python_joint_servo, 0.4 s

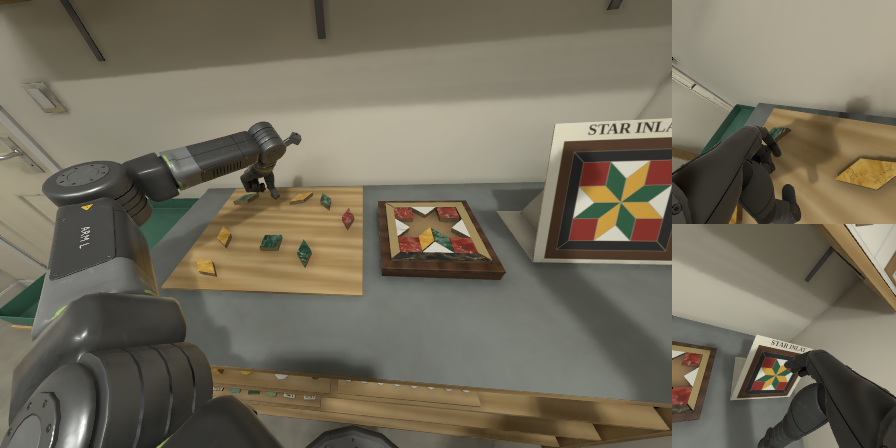R joints 133 18 -83 57 -95 95 -142, 599 -116 1229, 0 0 -100, 100 0 0, 96, tips 15 -12 123, 21 106 124, 4 106 125, -13 107 122, -28 104 102. L joints 128 74 -123 87 61 -91 97, 472 601 906, 0 0 -100, -8 -100 0, 26, tips 16 -18 106, 16 -76 107, 6 -44 74, -10 -40 66, -21 -39 60. Torso joints 200. Base. Head 36 35. Camera 134 54 1292, 58 48 -66, 58 -81 -8
right.servo_j([2.322, 0.313, -1.444, 0.990, -1.660, 1.652, -2.470])
right.gripper.move(0.096)
right.move_thumb(0.015, -0.012, 0.123)
right.move_index(0.021, 0.106, 0.124)
right.move_middle(0.004, 0.106, 0.125)
right.move_ring(-0.013, 0.107, 0.122)
right.move_little(-0.028, 0.104, 0.102)
left.servo_j([2.237, 1.292, -2.145, 1.525, 1.071, -1.592, 1.689])
left.gripper.move(0.026)
left.move_thumb(0.016, -0.018, 0.106)
left.move_index(0.016, -0.076, 0.107)
left.move_middle(0.006, -0.044, 0.074)
left.move_ring(-0.010, -0.040, 0.066)
left.move_little(-0.021, -0.039, 0.060)
torso.move(0.200)
base.move(0.000, 0.000, 0.000)
head.move(0.627, 0.610)

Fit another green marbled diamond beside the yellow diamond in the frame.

right.servo_j([2.321, 0.313, -1.444, 0.990, -1.660, 1.652, -2.471])
left.servo_j([2.166, 1.348, -2.114, 1.272, 1.047, -1.433, 1.483])
left.move_index(0.016, -0.076, 0.108)
left.move_middle(0.006, -0.044, 0.073)
